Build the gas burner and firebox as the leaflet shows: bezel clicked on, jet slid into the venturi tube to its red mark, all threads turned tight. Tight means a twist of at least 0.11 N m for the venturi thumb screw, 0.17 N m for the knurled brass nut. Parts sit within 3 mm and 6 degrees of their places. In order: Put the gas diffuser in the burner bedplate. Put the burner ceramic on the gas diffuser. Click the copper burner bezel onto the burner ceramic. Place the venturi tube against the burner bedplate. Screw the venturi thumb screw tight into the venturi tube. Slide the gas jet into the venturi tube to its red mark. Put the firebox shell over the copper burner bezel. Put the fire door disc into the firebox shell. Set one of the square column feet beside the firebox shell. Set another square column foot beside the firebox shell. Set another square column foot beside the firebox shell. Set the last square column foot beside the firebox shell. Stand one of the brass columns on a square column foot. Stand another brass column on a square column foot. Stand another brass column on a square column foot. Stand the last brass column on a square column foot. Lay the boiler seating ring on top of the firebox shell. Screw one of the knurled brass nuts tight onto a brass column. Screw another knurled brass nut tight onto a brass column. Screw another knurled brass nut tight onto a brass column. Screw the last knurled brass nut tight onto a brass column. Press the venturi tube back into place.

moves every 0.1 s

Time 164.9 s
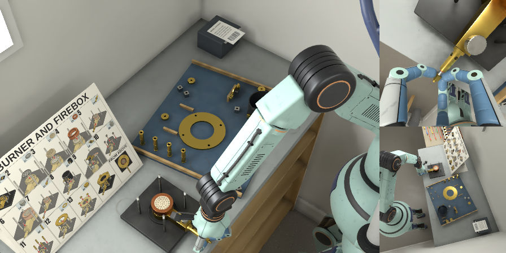C551 R512800397496600503553500585007t500478633i505504632m494503632e563668416

Rt500498500i502501500m498501500
Rt500497499i503502499m497502499
Rt500492499i513507499m487507499
Rt500491500i514508500m487508500
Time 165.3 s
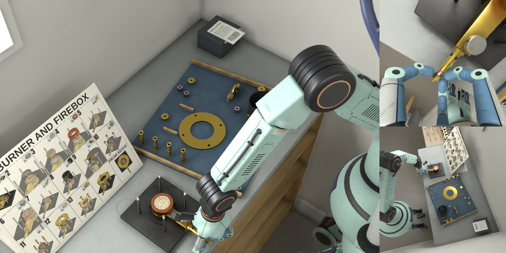C551 R512799397496600503553500585023t500471633i512508632m486507632e563668416

Rt500497500
Rt500505499
R499500499t500507499
hold
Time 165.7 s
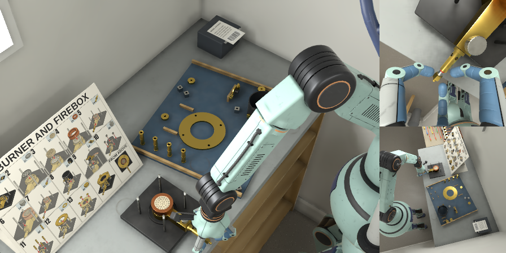C551 R511799396496600503553500585033t500474632i521512632m479512633e563668416

R499500498
R499500498
R499499498
R499497499
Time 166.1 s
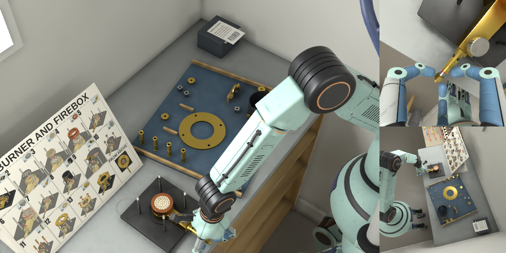C551 R511799395496600503553500585033t500475632i521513632m479512633e563669416

R500493500
R501487500
R501487500
R500493500
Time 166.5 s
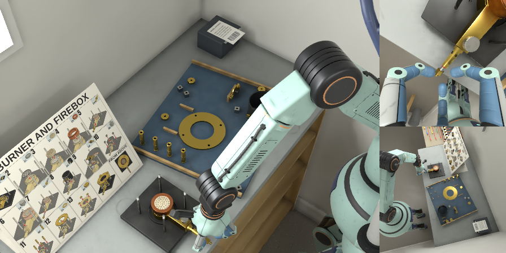C551 R511794396496600503553500585033t500475632i521513632m479512633e565666416

hold
hold
hold
R500492500
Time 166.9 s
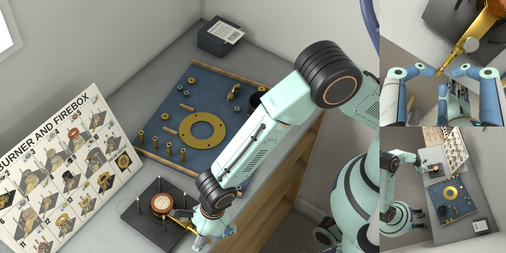C551 R511794396496600503553500585033t500475632i521513632m479512633e565666416

R500482500
R500470500
R501460501t500494500i506503500m495503499
R502451506501498499500t500490505i516509512m484509512
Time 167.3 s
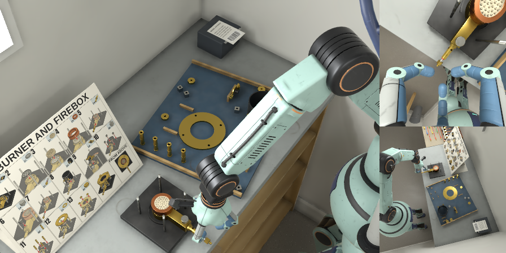C551 R512779396496600503553500585039t500472633i524514633m476514633e572659419

R506450514501494499500t500479513i522512513m478513513
R513464532500489499500t500471513i525514511m475515511
R520481549500485498500t500476508i518510504m482510504
R523491557501483498500t500487502
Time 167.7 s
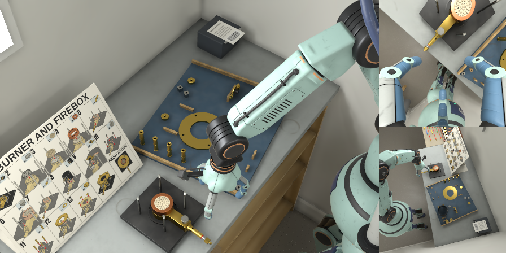C551 R518766412496600502536500593100t500443648i550529647m450529647e584650428

R524495559501481499500
R525498558501480499500t500498499
R525499558501480498500t500498500
R524500559501479498500
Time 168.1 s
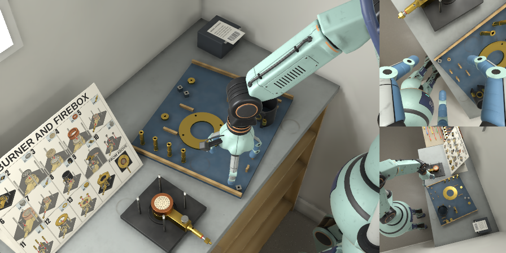C551 R529764437497600501507499600105t500439647i552530647m447530647e594644438

R524501559501478498500
R524500559501479498500
R524500559502479498500
R525501559502479498500
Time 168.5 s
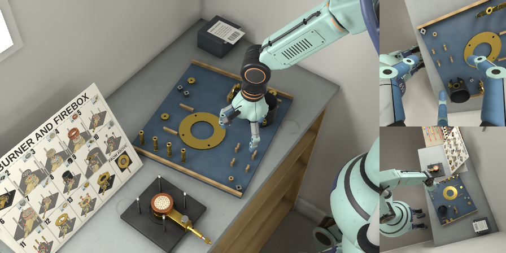C551 R540764463499600500474499597106t500439647i552530647m447530647e601643445

R525502559501480499500
R525503559501482499500
R524505559501483498500
R522509554501486498500
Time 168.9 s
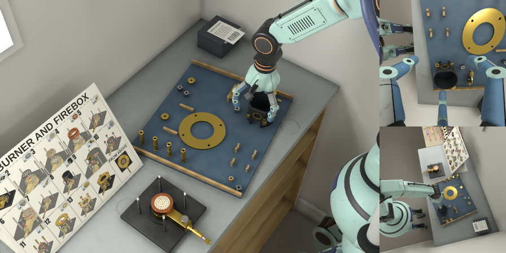C551 R551766488499600499449500586106t500439647i553530647m447530647e603643452

R521513549501490499500
R516516539
R512519528
R506517516
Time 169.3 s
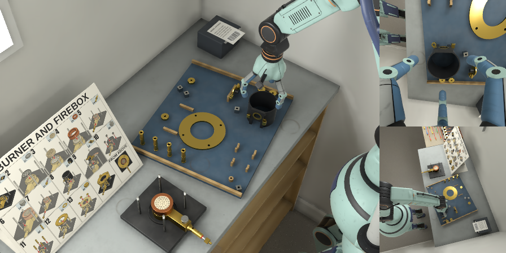C551 R557772502500600499444500583106t500439647i553530647m447530647e600647461

R502513507
R501508502
hold
R500500500
hold
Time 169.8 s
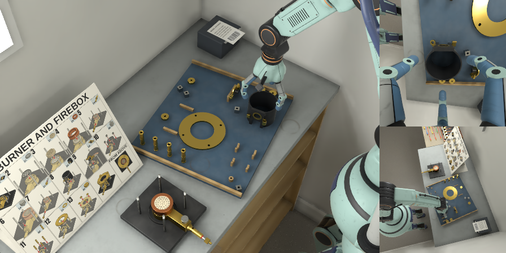C551 R557776504500600500444500583106t500439647i553530647m447530647e598648464

hold
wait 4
R499507500
R499515499500501500500
R499520499
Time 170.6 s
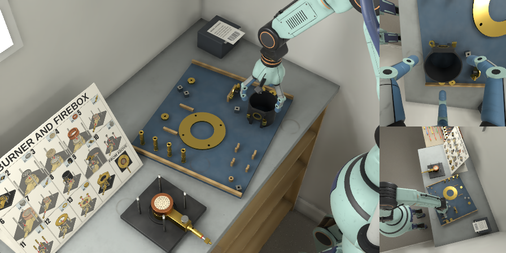C551 R557779504500600500444500583106t500439647i553530647m447530647e597649465

R499522499500501500500
R500518499
R500512500
R500505500
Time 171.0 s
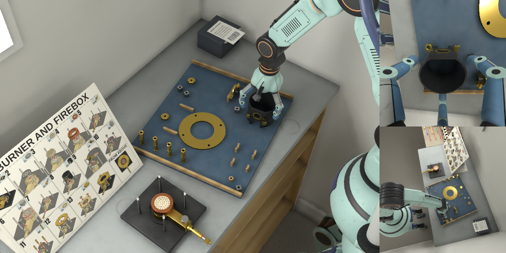C551 R557786504500600500445500584106t500439647i553530647m447530647e592653469

hold
hold
Rt500506500i496498500m504498500
hold
